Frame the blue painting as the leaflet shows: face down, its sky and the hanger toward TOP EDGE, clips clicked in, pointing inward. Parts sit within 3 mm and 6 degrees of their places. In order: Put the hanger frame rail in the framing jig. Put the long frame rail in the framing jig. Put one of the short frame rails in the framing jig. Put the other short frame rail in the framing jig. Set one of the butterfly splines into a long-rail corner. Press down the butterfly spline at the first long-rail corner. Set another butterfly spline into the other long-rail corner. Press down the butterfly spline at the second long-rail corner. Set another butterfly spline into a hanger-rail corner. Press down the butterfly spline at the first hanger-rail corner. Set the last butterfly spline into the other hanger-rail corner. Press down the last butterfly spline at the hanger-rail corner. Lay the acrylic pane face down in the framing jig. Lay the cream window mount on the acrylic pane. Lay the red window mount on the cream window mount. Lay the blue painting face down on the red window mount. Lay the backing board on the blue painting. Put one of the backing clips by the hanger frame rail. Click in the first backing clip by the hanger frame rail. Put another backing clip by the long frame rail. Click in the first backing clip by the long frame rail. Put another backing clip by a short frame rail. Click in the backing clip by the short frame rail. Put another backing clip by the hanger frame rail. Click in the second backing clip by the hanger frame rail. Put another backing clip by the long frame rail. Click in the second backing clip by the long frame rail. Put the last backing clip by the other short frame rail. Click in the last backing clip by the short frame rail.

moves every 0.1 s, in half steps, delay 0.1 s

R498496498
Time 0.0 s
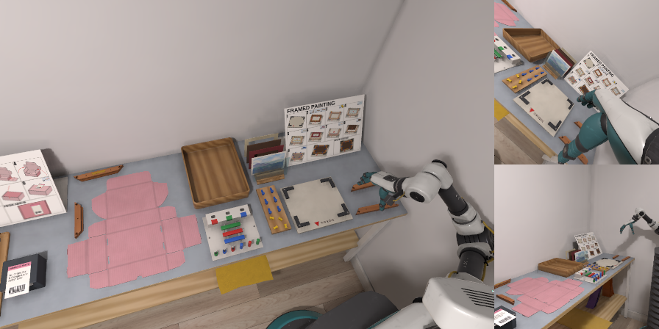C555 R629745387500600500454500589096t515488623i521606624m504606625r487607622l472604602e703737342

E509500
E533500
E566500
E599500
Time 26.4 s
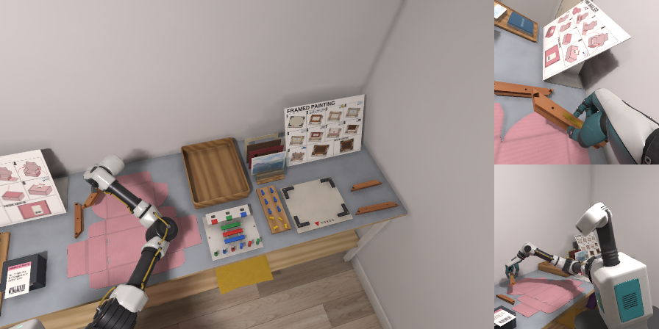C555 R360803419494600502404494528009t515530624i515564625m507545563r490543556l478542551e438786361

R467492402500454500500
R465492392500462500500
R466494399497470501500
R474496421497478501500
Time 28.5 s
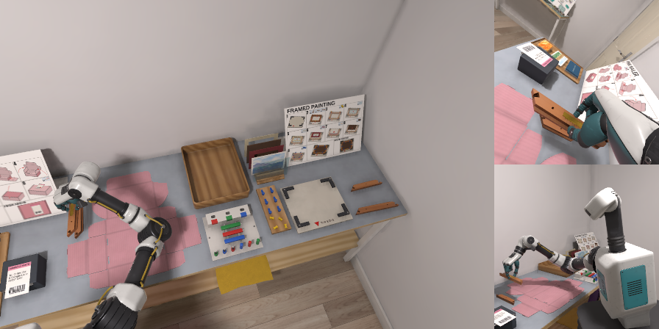C555 R348787385493600499403493476009t515530624i515564625m507545563r490543556l478542551e433781358

R501454498500500500500e484468491
R501458498e486466492
R501456498e489466491
R502454496e488464492
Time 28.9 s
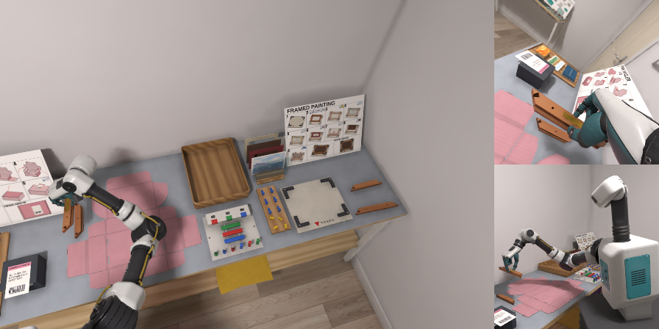C555 R348778385493600498403493476009t515530624i515564625m507545563r490543556l478542551e430774356

R500458496e488466492
R500460496e491464491
R501456498e491462491
R501456498e492460494
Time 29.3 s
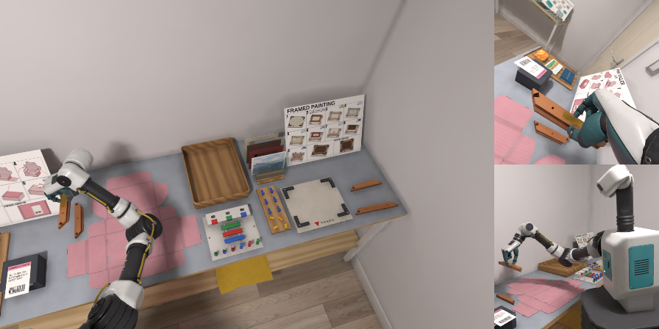C555 R348768385493600498403493476009t515530624i515564625m507545563r490543556l478542551e428766354

R500458496e492462492
R502456496e492460492
R501456498e493460495
R499458497500500500500e493462495
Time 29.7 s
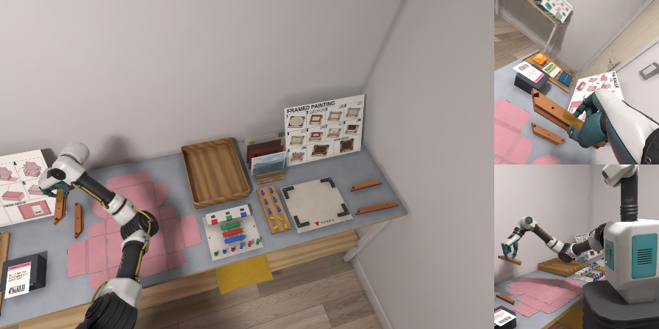C555 R348759385493600499403493476009t515530624i515564625m507545563r490543556l478542551e426758352

R500460496e494462493
R502458496e495458496
R502456496e495456496
R501456498e495458496
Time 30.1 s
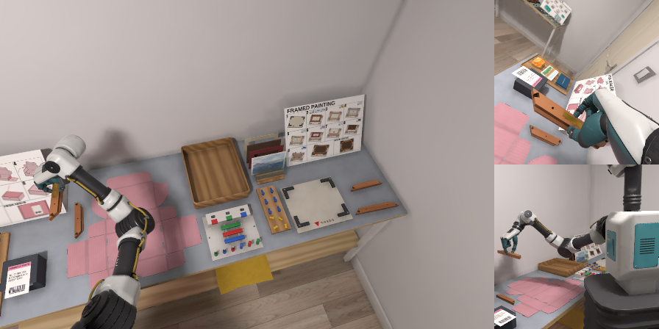C555 R348751385493600498403493476009t515530624i515564625m507545563r490543556l478542551e424749351

R501460498e497460497
R502460496e497460497
R500460496e497460497
R500458496500500500500e497458497
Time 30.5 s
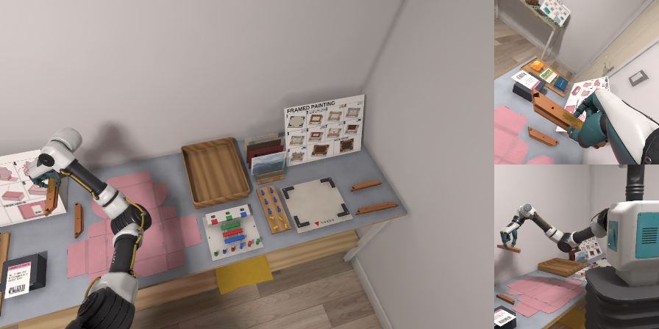C555 R348743385493600498403493475009t515530624i515564625m507545563r490543556l478542551e423741350

R502458496e499458497
R501462498e499460497
R501462498e499460497
R501458498e499458497
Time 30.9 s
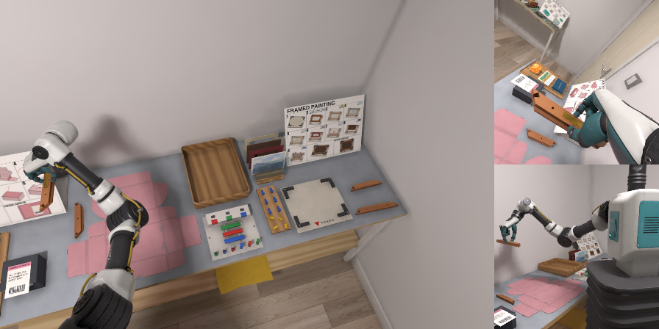C555 R348735385493600498403493475009t515530624i515564625m507545563r490543556l478542551e423732349

R502462496e501460498
R500472496t501516495e503466497
R500480496500500500500e503476499
R502486496e502484501
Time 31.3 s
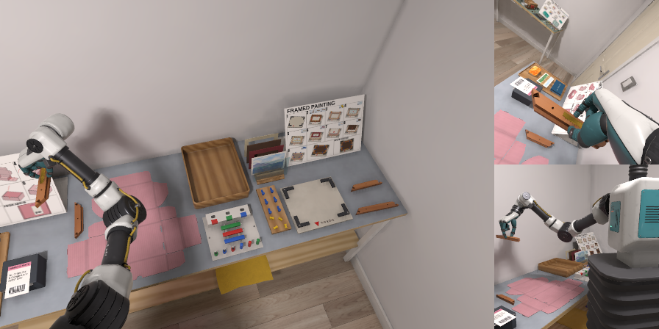C555 R348728385493600498403493475009t515530624i515564625m507545563r490543556l478542551e423724349

R502494496
hold
hold
hold
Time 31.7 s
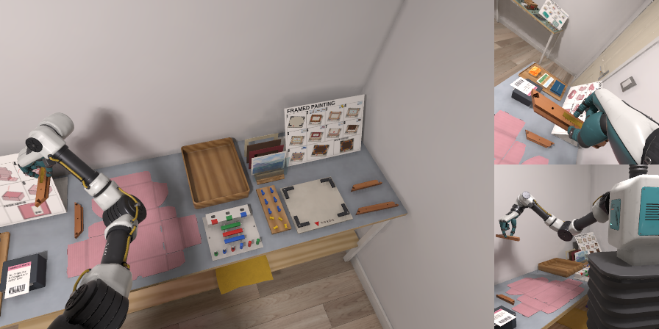C555 R348728385493600498403493475009t515530624i515564625m507545563r490543556l478542551e423723348

hold
hold
B498499500
B496497501
B494495502
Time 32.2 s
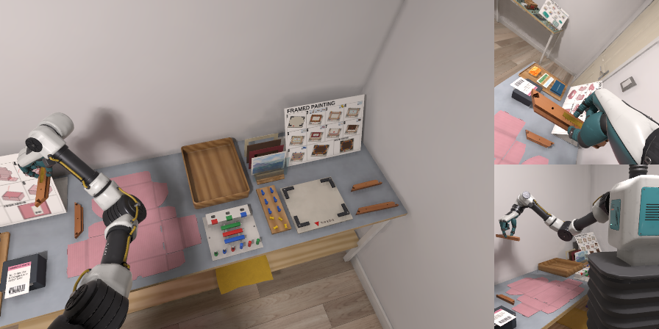C555 R348728385494600498403493475009t515530624i515564625m507545563r490543556l478542551e423723349

B492494502
B490493502
B488492503
B486490504
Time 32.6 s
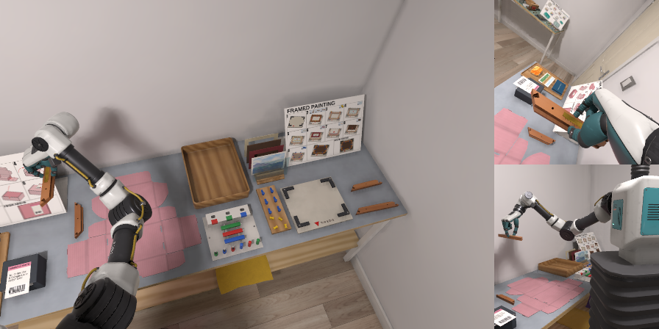C555 R352728385493600498403493475009t515530624i515564625m507545563r490543556l478542551e427723349

B484489504
B482488504
B480486505
B478484505
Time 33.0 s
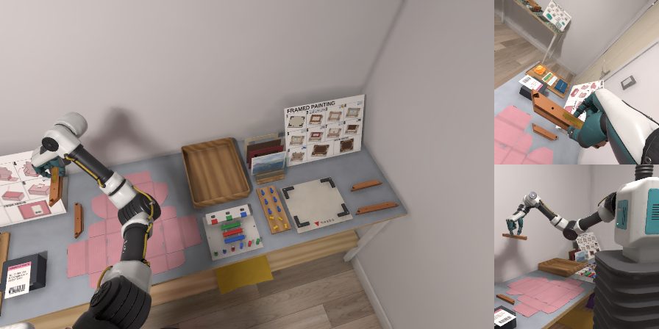C555 R359728385493600498404493474009t515530624i515564625m507545563r490543556l478542551e434723350

B476484506
B475483506
B473481507
B472480507
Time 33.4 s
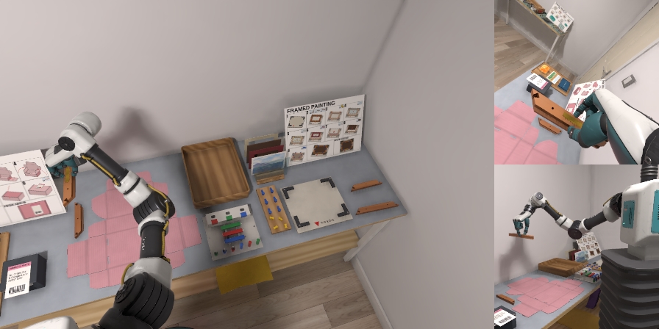C555 R368728386493600498404493472009t515530624i515564625m507545563r490543556l478542551e444723352

B470479507
B469478507
B468477508
B466476509
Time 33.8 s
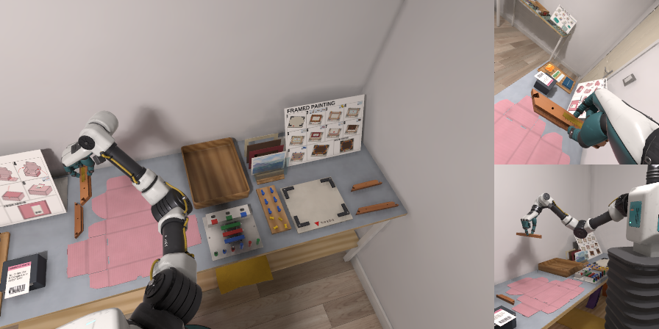C555 R382728387494600498405493470009t515530624i515564625m507545563r490543556l478542551e458723355

B465475509
B464474509
B463474509
B462473509
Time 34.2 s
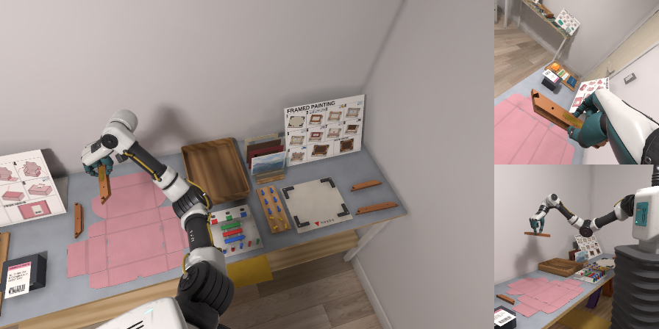C555 R395728388494600497406493467009t515530624i515564625m507545563r490543556l478542551e473723359

B461472509
B461472510
B460472510
B459471510
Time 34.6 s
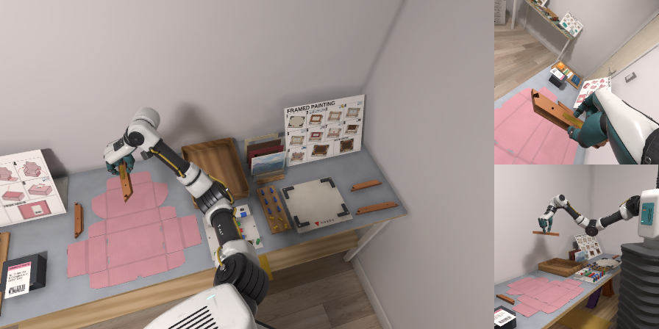C555 R413728391494600497407493464009t515530624i515564625m507545563r490543556l478542551e490723363

B459471510
B459471510
B458470510
B458470510
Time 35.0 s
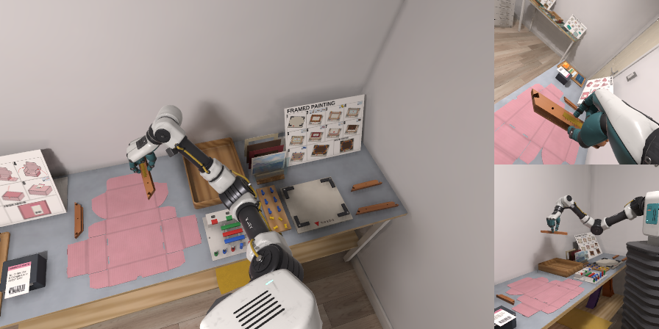C555 R430728394494600497408493461009t515530624i515564625m507545563r490543556l478542551e508723368

B458470511
B458471511
B458471510
B458470510
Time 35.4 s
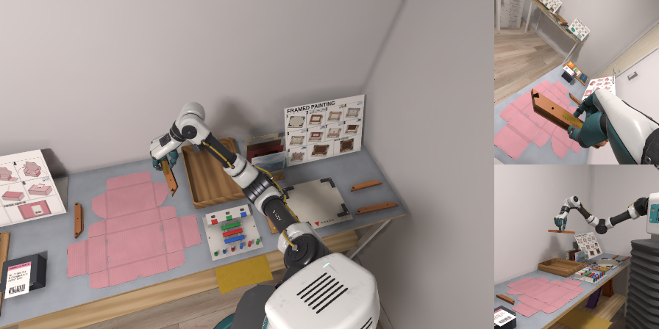C555 R448728397494600497409493458009t515530624i515564625m507545563r490543556l478542551e526723374

B460471510
B459471510
B460472510
B461472510
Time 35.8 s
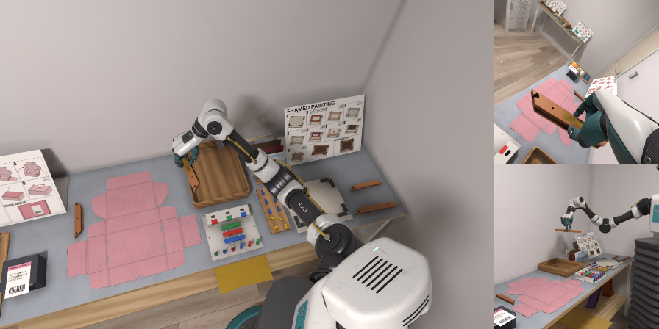C555 R465728401494600497411493456009t515530624i515564625m507545563r490543556l478542551e544723381

B462473509
B462473509
B463474509
B464474509
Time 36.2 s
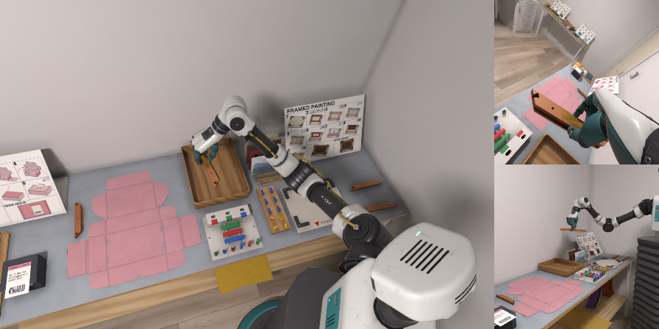C555 R480727406494600496412493453009t515530624i515564625m507545563r490543556l478542551e560723387

B466476508
B467477508
B468477508
B469478508
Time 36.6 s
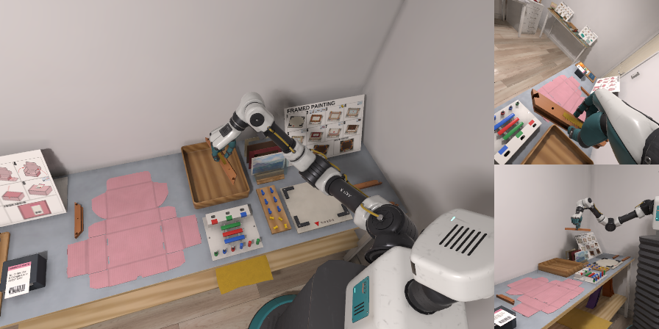C555 R494727410494600496413493451009t515530624i515564625m507545563r490543556l478542551e575723394

B470479507
B473481507
B474481507
B475483506
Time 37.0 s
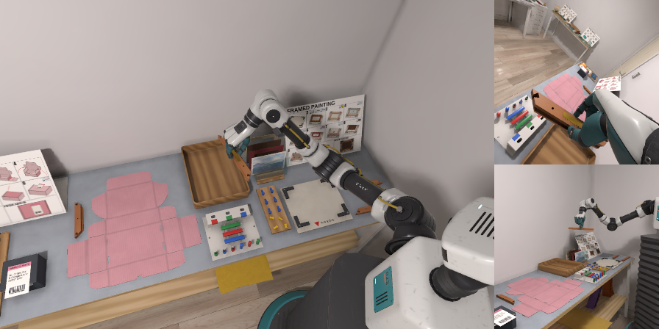C555 R506727413494600496414493449009t515530624i515564625m507545563r490543556l478542551e587723399

B477484505
B479485505
B480486505
B483488505
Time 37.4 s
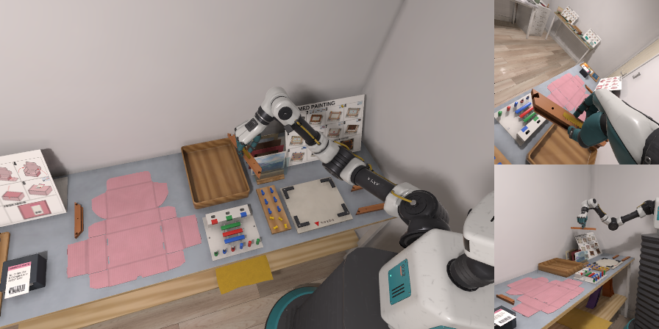C555 R514727416494600496415493448009t515530624i515564625m507545563r490543556l478542551e596723404

B485489504
B486490503
B488492503
B490494502
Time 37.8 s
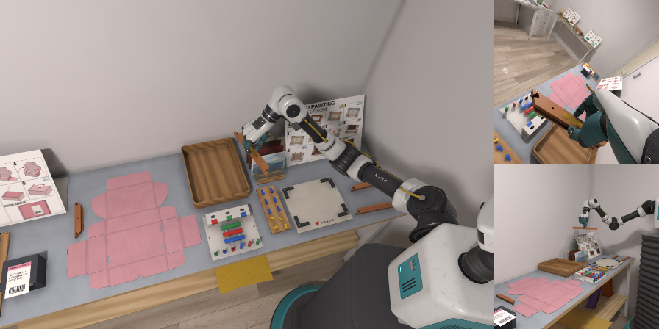C555 R521728419494600496416493447009t515530624i515564625m507545563r490543556l478542551e603723407

B493495502
B495496502
B496497501
hold
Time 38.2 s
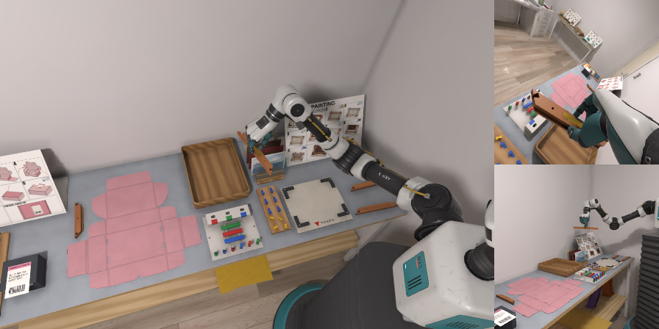C555 R523727420494600496416493446009t515530624i515564625m507545563r490543556l478542551e606723409

hold
hold
R536528490499484501500
R571562484497468500500
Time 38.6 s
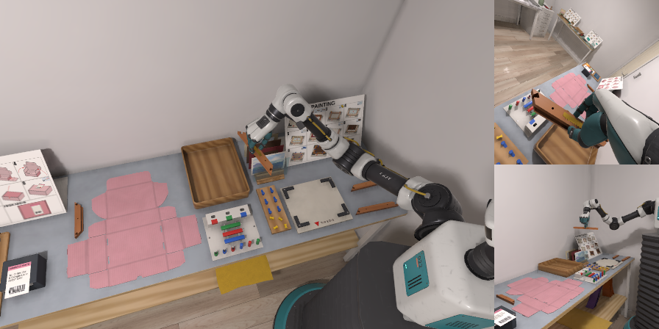C555 R524728419494600496417493445009t515530624i515564625m507545563r490543556l478542551e606723409

R591576483496462502500
R591574483496462502500
R588574481496460502500
R583574478496460502500
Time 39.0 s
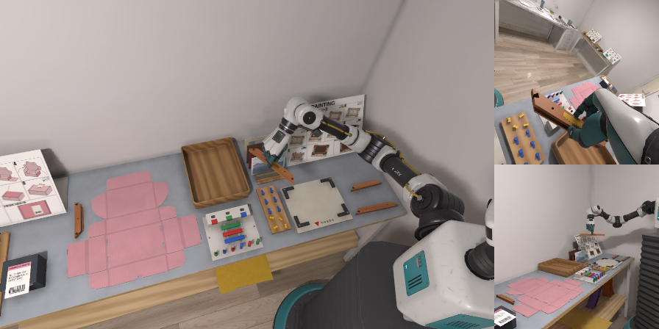C555 R543745416495600492435491424009t515530624i515564625m507545563r490543556l478542551e630720418

R584574479494462500500
R583574481494462500500
R584574482496462502500
R584574482497462500500
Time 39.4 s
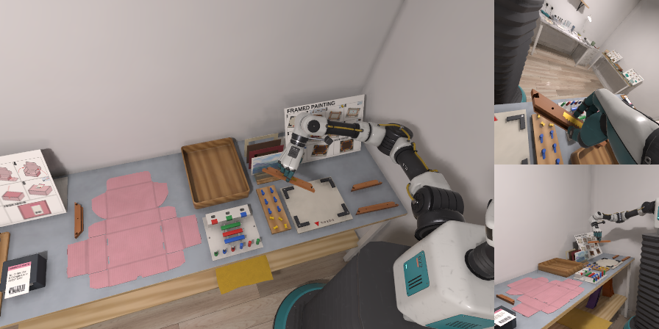C555 R561762412497599488460487409009t515530624i515564625m507545563r490543556l478542551e644711423

R584572482497462500500
R585574481496462499500
R584574479496462499500
R584574479497460500500
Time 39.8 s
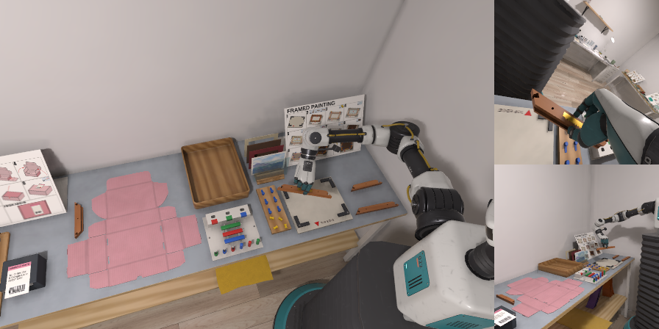C555 R580779409501599484487485402009t515530624i515564625m507545563r490543556l478542551e650708423

R584574482497460500500
R581574482497462500500
R577576481500464500500
R570578483504468501500t502515496i503483494
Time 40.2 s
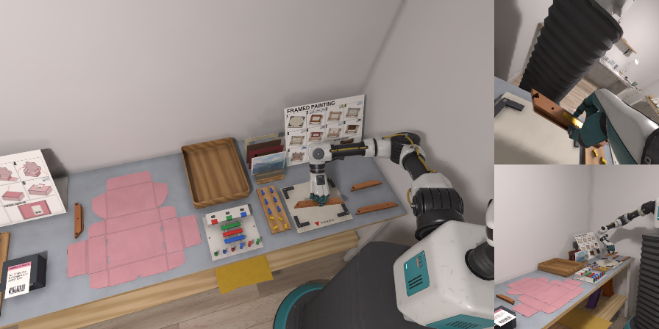C555 R598796405504598483516482403009t515530624i515564625m507545563r490543556l478542551e656717419

R545568487513480504500
R518552492517492505500
R503530494516498504500
R498516496510500501500
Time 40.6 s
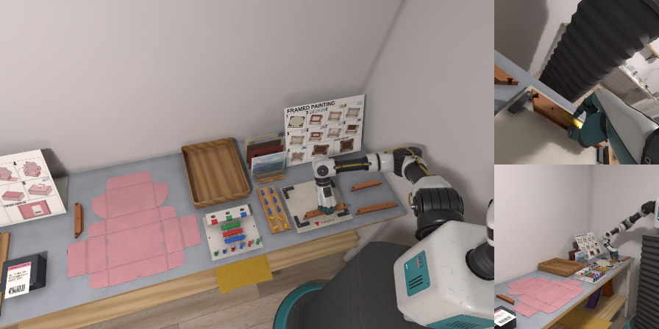C555 R606811403503600492529491405010t515529624i515563625m507545563r490543556l478542551e661728412

R499506499
R499502499501500501500
hold
hold
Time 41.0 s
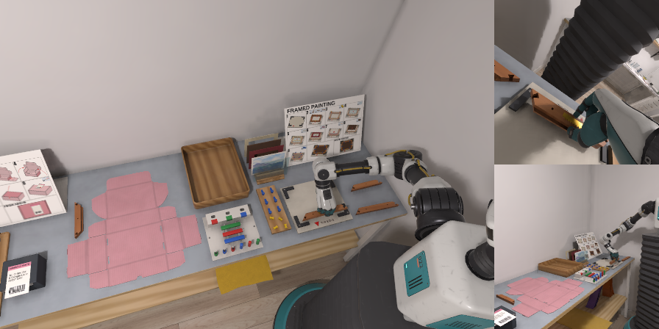C555 R606812403502600495529494404010t515529624i515563625m507545563r490543556l478542551e662730410

hold
hold
hold
R496498499
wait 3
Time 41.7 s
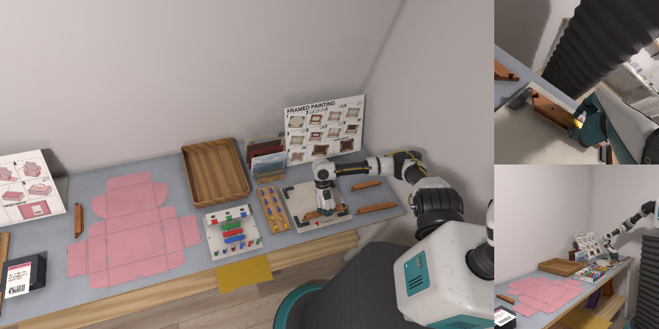C555 R606813403502600495529494404010t515529624i515563625m507545563r490543556l478542551e662730410

R497498494501502501500
R495502490503504503500
R497508497504502498500
R497514503503500494500
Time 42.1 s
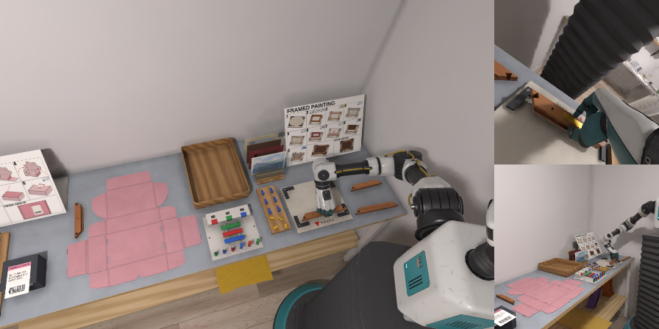C555 R605813403501600496528496404010t515529624i515563625m507545563r490543556l478542551e663730410

R499516501
R499512499
R496506496501500499500
R493502493
